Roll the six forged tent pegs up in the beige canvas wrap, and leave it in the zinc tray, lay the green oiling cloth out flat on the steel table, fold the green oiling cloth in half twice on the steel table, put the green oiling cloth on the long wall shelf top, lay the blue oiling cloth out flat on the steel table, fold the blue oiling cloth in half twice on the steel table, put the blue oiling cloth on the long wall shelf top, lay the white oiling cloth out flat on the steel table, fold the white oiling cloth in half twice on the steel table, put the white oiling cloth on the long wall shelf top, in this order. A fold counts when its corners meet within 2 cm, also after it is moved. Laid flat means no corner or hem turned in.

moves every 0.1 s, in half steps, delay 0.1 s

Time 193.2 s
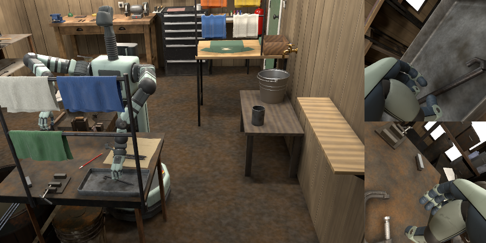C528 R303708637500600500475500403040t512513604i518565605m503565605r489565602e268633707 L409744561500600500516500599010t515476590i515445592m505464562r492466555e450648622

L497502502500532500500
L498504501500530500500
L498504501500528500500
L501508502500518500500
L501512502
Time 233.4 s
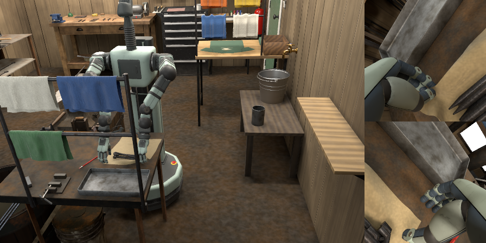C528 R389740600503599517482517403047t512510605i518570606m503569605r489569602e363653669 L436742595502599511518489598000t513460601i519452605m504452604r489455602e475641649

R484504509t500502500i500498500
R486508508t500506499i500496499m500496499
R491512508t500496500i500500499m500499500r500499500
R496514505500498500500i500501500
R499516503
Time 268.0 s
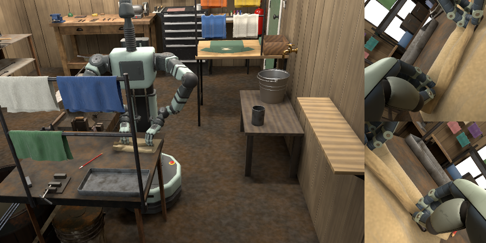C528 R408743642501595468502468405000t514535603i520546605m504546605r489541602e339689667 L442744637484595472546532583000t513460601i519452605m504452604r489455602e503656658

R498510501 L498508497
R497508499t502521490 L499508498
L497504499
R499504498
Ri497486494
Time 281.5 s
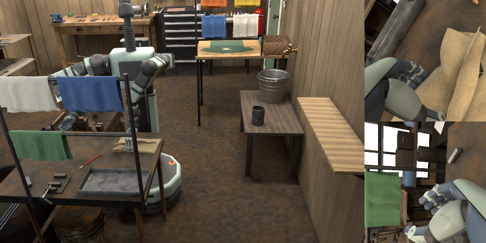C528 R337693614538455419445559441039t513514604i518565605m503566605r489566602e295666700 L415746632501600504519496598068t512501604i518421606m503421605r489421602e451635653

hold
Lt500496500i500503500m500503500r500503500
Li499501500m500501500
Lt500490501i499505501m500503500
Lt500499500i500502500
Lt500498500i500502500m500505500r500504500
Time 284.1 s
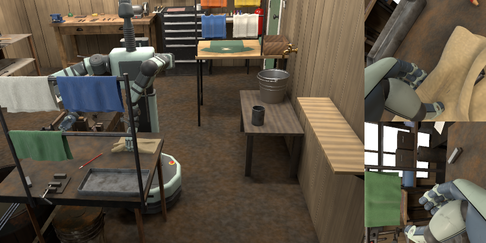C528 R337693614538455419445559441039t513514604i518565605m503566605r489566602e295666700 L415745632501600504519496598034t512482604i518436605m504436605r489439603e451635653

Lt502480495i500511498
hold
Lt502490498i500507499r500502500
Lt502490498i500508499m500504500
L503510505t502489498
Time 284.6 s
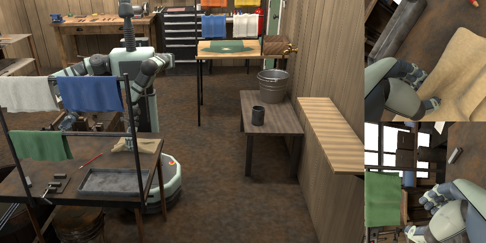C528 R337693615538455419445559441039t513514604i518565605m503566605r489566602e295666700 L415744632500600503519497598024t512475603i518439605m504438605r489441603e451634653

Lt502487497i499509498m500505499r500502500
Lt502486496i499510498m500506499r500502500
Lt502491498i500507499m500505499r500502499
Lt501498500i500503500m500503500r500502499
Lt501499500
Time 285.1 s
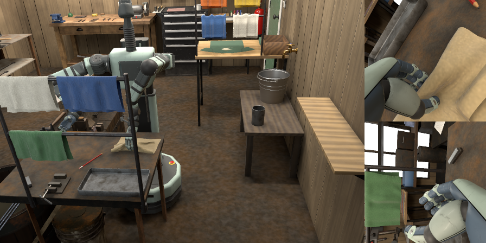C528 R337693615538455419445559441039t513514604i518565605m503566605r489566602e295666700 L415744632500600503519497598022t512473603i518440605m503438605r489443602e451634653

Lr500501500
hold
hold
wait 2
L504510507499500498500
hold
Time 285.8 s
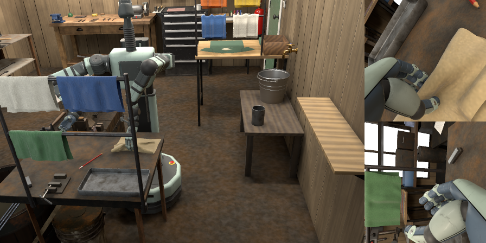C528 R337693614538455419445559441039t513514604i518565605m503566605r489566602e295666700 L415744632500600503519497598022t512473603i517440605m503438605r489444602e451634653

L503508505498500501500t501501501i500502500r500499500
L503508505498500501500t501505501i501500500m500502499r500496500
Lt501512502i500495500m500497500r500491500
L503506505t501507501i500499500m500501500r500496500
L503502505t501509501i500497500m500499500r500496500
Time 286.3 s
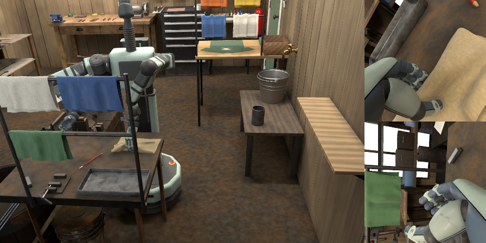C528 R337693614538455419445559441039t513514604i518565605m503566605r489566602e295666700 L415744632501600501519498598032t512481604i518437605m503436605r489438602e450635653

L503500505t501505500i500499500r500499500
Lt500506500i500495500m500496500r500495500
L505498504t500506500i500493500m500493500r500493500
L504498502
Li500497500m500497500
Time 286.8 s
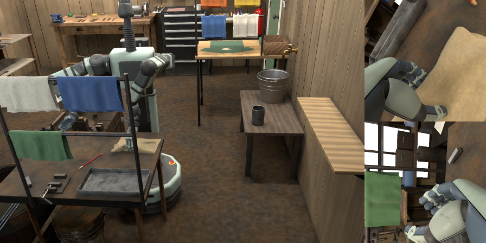C528 R337693614538455419445559441039t513514604i518565605m503566605r489566602e295666700 L415744633501600502519498598048t513491605i518431605m503430606r489431602e450635653

Lt500501500
Lt500501500i500499500m500499500r500498500
Lt500502500i500498500m500498500r500497500
hold
hold
Lt500502500i500498500m500498500r500498500
L501500502t500503500i500497500m500497500r500498500
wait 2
Lt500502500i500498500m500498500r500498500
L501500502t500502500m500498500r500497500
Lt500502500i500498500m500498500
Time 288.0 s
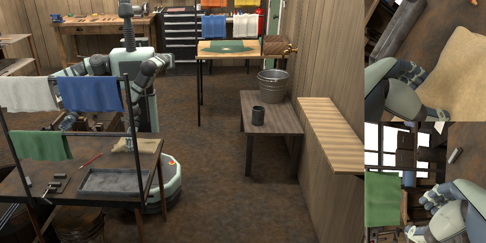C528 R337693614538455419445559441039t513514604i518565605m503566605r489566602e295666700 L415745633501600502519498598060t513496605i518425605m503425605r489425602e450635653

L502502503t500503500i500497500m500497500r500497500
hold
L503502501t500503500i500498500m500497500r500497500
L503504501
L501506502m500499500
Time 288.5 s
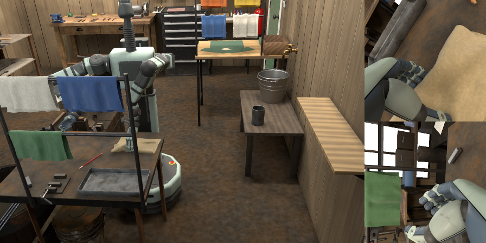C528 R337693614538455419445559441039t513514604i518565605m503566605r489566602e295666700 L415745633501600502519498598067t513500605i518421605m503421606r489420602e450635653

L501508502
L501510502
L501510502
L502510503
L502510503
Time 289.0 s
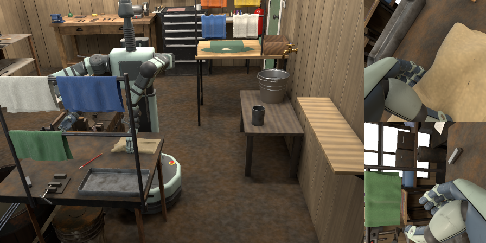C528 R337692615538455419445559441039t513514604i518565605m503566605r489566602e295666700 L415747633501600500519499598068t512502605i518421605m503421605r489420602e449637653

hold
hold
L503510501500502500500i500501500m501502501r500502500
L502512499498502501500t500496500i500504500m500503501r500505500
L502512499498500501500t500495500i500505500m500503500r500505500
L503514501
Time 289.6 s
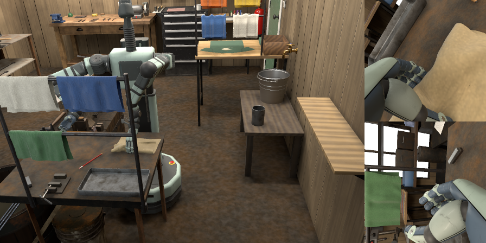C528 R337693615538455419445559441039t513514604i518565605m503566605r489566602e295666700 L415747632500600499520501598068t512504604i518424605m503424605r489423602e449637653

L503516501t501492501
Lt501492501
L504518502i500503500m501501500r500504500
Lt501485501i500507500m501504500r500506500
Lt502477500i500511500m501506500
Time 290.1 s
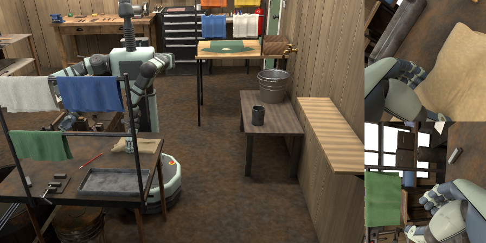C528 R337693615538455419445559441039t513514604i518565605m503566605r489566602e295666699 L415747631500600499520501598065t511503604i518425605m503426604r489428602e450638653

Lt502474500i500513500m500506500r500503500
Lt502479500i500511500m500505500r500503500
Lt502487500i500507500r500505500
Lt502491500i500505500m500503500r500506500
Lt502493500i500504500m500502500
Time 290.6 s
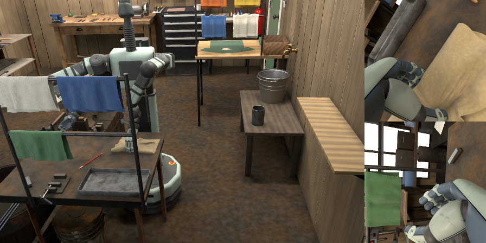C528 R337693615538455419445559441039t513514604i518565605m503566605r489566602e295666699 L415747631500600500520500598050t511494604i518432605m504432605r489433602e450637653

Lt502494500i500502500
Lt502492500i500503500
L506518510m500501500r500504500
L507516512t502486500i500506500m500503500
L507516512t503479498i499511498m500505499
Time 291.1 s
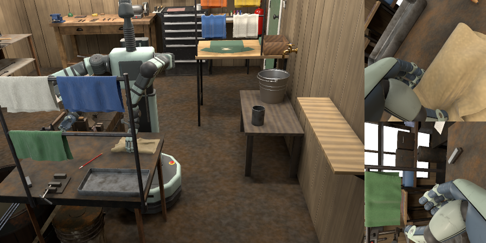C528 R336693614538455419445559441039t513514604i518565605m503566605r489566602e295666699 L415747632500600499520501598048t511493604i518433605m504433605r489434603e450637653

L505516513t503476497i499513498m500507499e501518497
Lt503476497i499513498m500507499r501505500e509522495
L504516511i500514498m500507499
L505516513
Lm500507499r500505499
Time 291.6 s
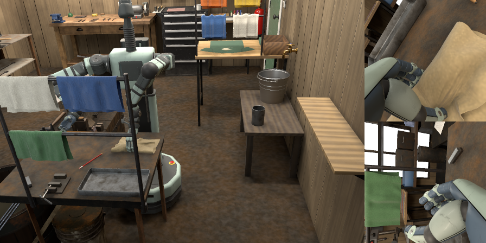C528 R337693614538455419445559441039t513514604i518565605m503566605r489566602e295666700 L415747632500600500520500598045t512491604i518433605m503434605r489435603e451638652

hold
Lt502477496m500507499
Lt502481496i500512498m500507499r500503499
Lr500503499
Lt502484496i500512497m500506499
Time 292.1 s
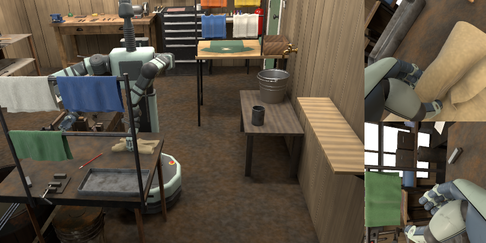C528 R337693615538455419445559441039t513514604i518565605m503566605r489566602e295666700 L415747633500600499520501598026t512479603i518440605m503441604r489440602e451638652

Lt502483496i499512497m500506499
hold
Lm500506499
Li500513497m500507498
hold
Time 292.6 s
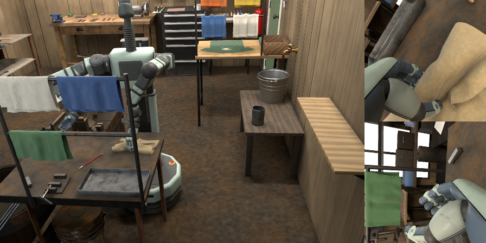C528 R336693615538455419445559441039t513514604i518565605m503566605r489566602e295666700 L415747633500600499520501598026t512479603i517441605m503441605r489441601e451638652

L505514504t502482495
L505512504
L505506504497500499500
L504498502494500501500
L503492501489500501500i500513497m500507498
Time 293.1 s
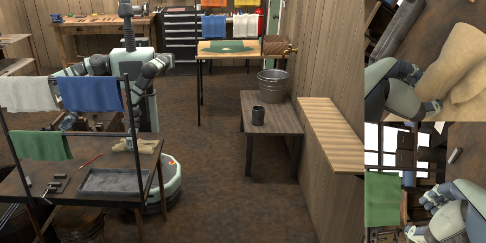C528 R337693614538455419445560441039t513514604i518565605m503566605r489566602e295666700 L415747633500600498520502598026t512479603i518441605m503442605r489442601e451638652

L502488499483500503500t502481495e497510499
L501490497479500503500i499512497m500506499r500501500e510524497
L501492493475500505500t502485495i499511497m500505499e504534495
L500494488475500505500t501490497m500505499e496530500
L498492488473500506500t501489497i500509498r500501500e492536498
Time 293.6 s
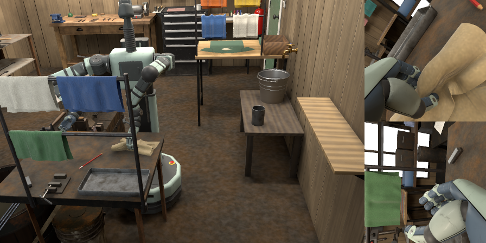C528 R337693614538455419445559441039t513514604i518565605m503566605r489566602e295666700 L415744631496598479519521596007t514468601i517449604m503448604r489443601e451644652

L498494488472500504500i500509497m501505499e508552498
L498496488472502504500t501489496i500510497e516556496
L499498487473500506500t501488496i499511497m500505499r500501500
L499500489473500506500t500493498i499508498m500504500
L499498489473500506500t500498500i500505499m500502500r500500501e523562503
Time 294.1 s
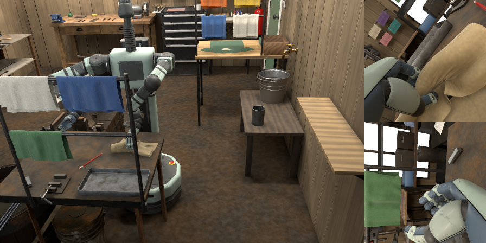C528 R337693614538455419445559441039t513514604i518565605m503566605r489566602e295666700 L414743626492590456518544588001t514465601i517452605m503452604r489444601e453659651

L499498489473500506500i500505499m500502500e528556505
L500500488473500506500t500497500e519542505
L499500489473502506500t500494498i500505498m500502499r500501500e500528509
L499500489472502504500t500492498i500506498m500503499r500502499
L498498488472500504500t501491497i500507498
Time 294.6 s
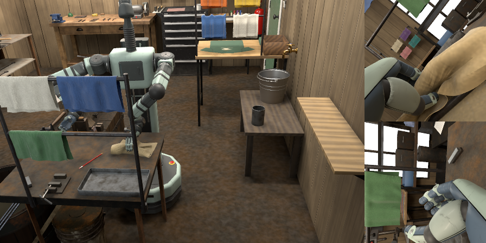C528 R337693614538455419445559441039t513514604i518565605m503566605r489566602e295666700 L413743622488576436516565574001t513468603i518454604m503454604r489444602e457670653

L498498488475500505500t501490496m500503499
L499498489478500506500t501488496i499508497m500503499
L498498492482500505500t501487495i499509496m500504499
L500500496488500502500t501486494r500501500
Lt502485494i500510496m501504498
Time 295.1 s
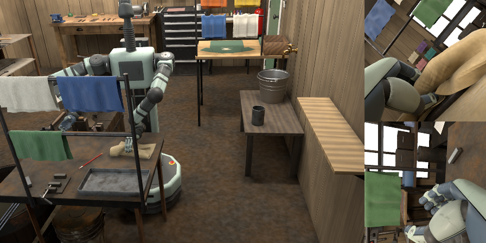C528 R337693614538455419445559441039t513514604i518565605m503566605r489566602e295666700 L412743618485563423513578561000t513467603i517455605m503455604r489446601e454676656

L503498501498500501500t502484493m501504498
Li499510496
Lr500501500
hold
hold
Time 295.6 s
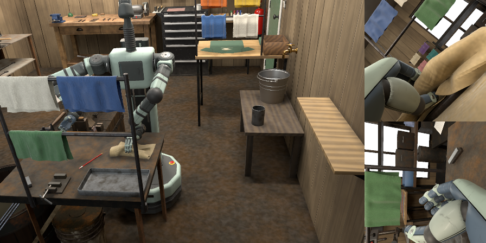C528 R337693614538455419445559441039t513514604i518565605m503566605r489566602e295666700 L413743618485562423512578561000t514467603i517454605m504455604r489447601e454676656

hold
Lr500501500
hold
hold
Lr500501500
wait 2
R505498504500498500500 Lr500501500
R507500508500494500500
R510504513500486500500 Lr500502500
R514508517500478500500
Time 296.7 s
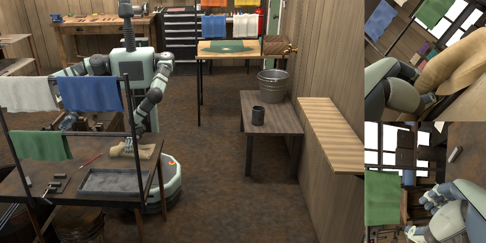C528 R337693615539455420446560440039t513514604i518565605m503566605r489566602e294665700 L413743618485562423512578561000t514467603i517454605m504455604r489448602e454676656

R521510520500472500500
R523512521498468501500 Lr501502499
R523516524501466502500
R524518526501466502500
R524520526500468500500 Lr500501500
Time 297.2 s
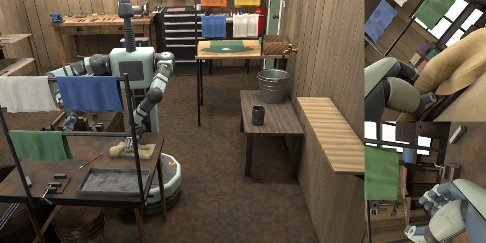C528 R342696620559455432463559429040t513514604i518565605m503566605r489566602e292662706 L413743618485562423512578561000t514467603i517454605m504455604r490449601e454676656

R524522523500466500500
R524522523500466500500
R524524523500466500500
R525524525500466500500 Lr500502500
R525524525500466500500
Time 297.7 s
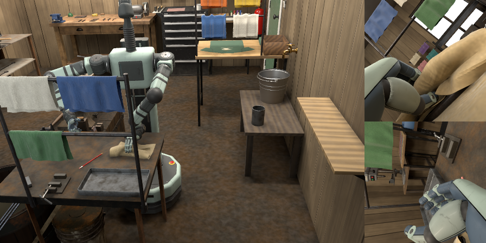C528 R350703627578455456489560420040t513514604i518565605m503566605r489566602e292662706 L412743618485562423512578561000t514467603i517454605m504455604r490449602e454676656

R524526523500466500500
R526530522500466500500e510518481 Lr500502499
R526532522498466501500
R526532522498466501500
R526534522500468500500
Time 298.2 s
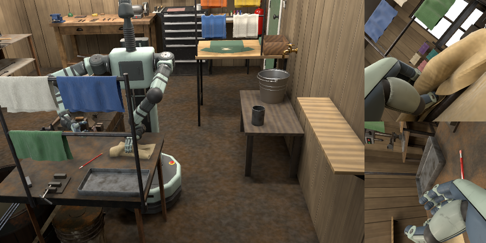C528 R357712633588455483515559421040t513514604i518565605m503566605r489566602e295667700 L413743618485562423512578561000t514467603i517454605m504455604r490450602e454676656

R526536522500468500500
R526538522500466500500
R526538522500466500500
R523536521501470502500
R522532518498476501500
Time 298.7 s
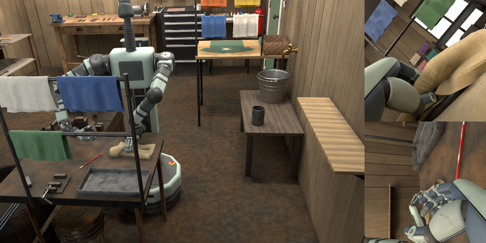C528 R363721639589455507536560428040t513514604i518565605m503566605r489566602e300674693 L412743618485562423512578561000t514467603i517454605m504455604r490450602e454676656

R516522512498482501500 L502496503
R510514510500488500500
R506504506
hold
hold
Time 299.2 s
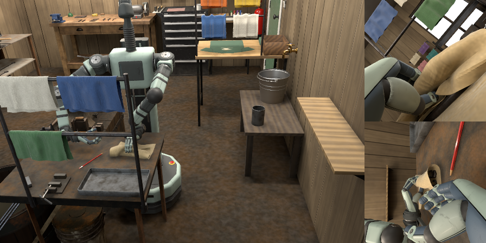C528 R366727642587455520546560434040t513514604i518565605m503566605r489566602e305680690 L413743618485562423512578561000t514467603i517454605m504455604r490450602e454676656

hold
L500496500502500499500
L500496500506500499500
L501494497511500499500
L501492493515500498500
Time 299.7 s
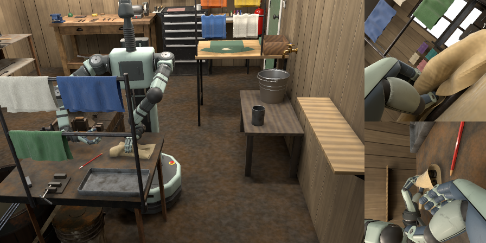C528 R366727642587455520546560434040t513514604i518565605m503566605r489566602e305680690 L412743618485565425513576563000t514467603i517454605m504455604r490450602e454674655

L499492489521500497500
L498490488525500495500m500504498
L498490488527500494500
L500492488527500494500
L501494490528498496500i500511496e474428499
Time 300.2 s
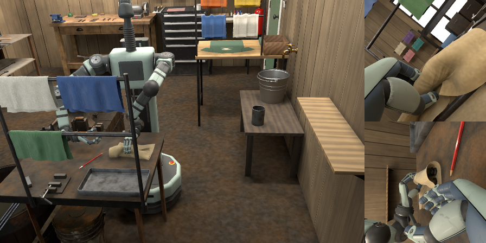C528 R366727642587455520546560434040t513514604i518565605m503566605r489566602e305680690 L412742615488578439516563576000t514467602i517454605m504456604r490450601e449662653

L501494490528498496500e492434498
L501496490527500494500e499442498
L501496490527500494500e510452497
L500496488527500494500m500504498e520462495
L499498489528500496500e527472494
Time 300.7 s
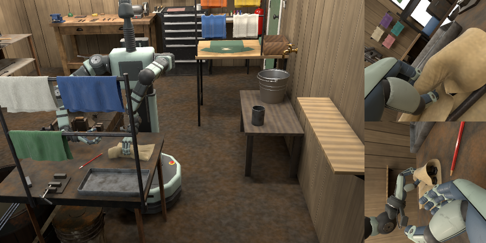C528 R366727642587455520546560434040t513514604i518565605m503566605r489566602e304680690 L412742612493592462518539590000t514467602i519455605m504456604r490450602e448644652

L500498491528500496500e530482492
L501500493528500496500e525486495
L501500493528500496500
L501500493527500494500
L500502496527500494500
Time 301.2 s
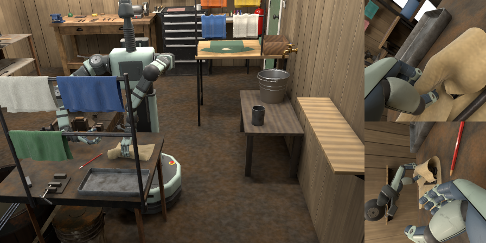C528 R366727642587455520546560434040t513514604i518565605m503566605r489566602e304680690 L411743610497599484519516597000t514466602i519455605m504455604r490450601e453641651

L500502496526500497500
L500502496523500496500
L502502496519500496500t501485494
L502502499512500498500
L502502503509500500500
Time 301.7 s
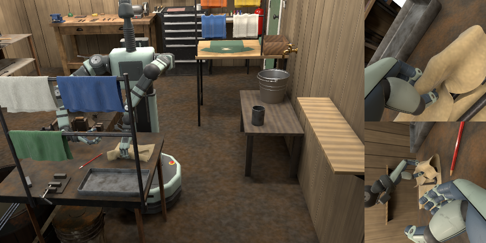C528 R366727642587455520546560434040t513514604i518565605m503566605r489566602e304680690 L411745609502600507520493598000t514466602i519455605m503455604r490451601e454640651

L502500508511500499500t500490497i498507497m500502499r500499500
L504498511512500498500t499498500i499500499m500498500r500499501
L504496511511500499500t499508502i499493500m500492501r500495501
L504496507509500500500t499506502i500496501m500496501r500499501
L504496507508500498500t499509502i500493501m500494501r500497500
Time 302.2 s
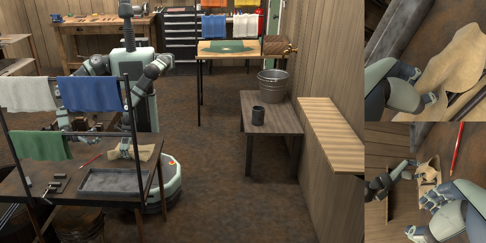C528 R366727642587455520546560434040t513514604i518565605m503566605r489566602e304680690 L411745611503599517520483597007t513469604i518450605m503450605r490447602e454640651

L504496507508500498500i500497500m500499500r500500499
L502496508508500498500t499508500i499495499m500496499r500496499
L502496508506500499500t500501500i500500499m500500499r500499500
L502496508504500500500t500501500i500498500m500497500r500497500
L504496507504500500500m500498500
